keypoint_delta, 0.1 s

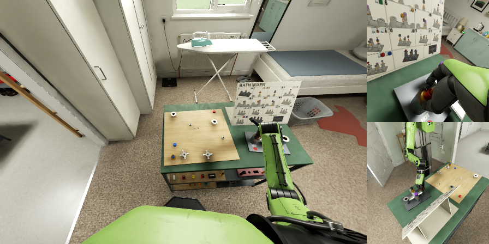R 457 649 391, -6 99 11, 88 0 47, 10, tips 10 29 124, 20 64 126, 6 44 76, -10 40 67. Base. Camera 734, 0 80 60, 100 0 0

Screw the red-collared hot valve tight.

R502501498497500498505500501t506496500i495506500m500500499r500500500 B500500500
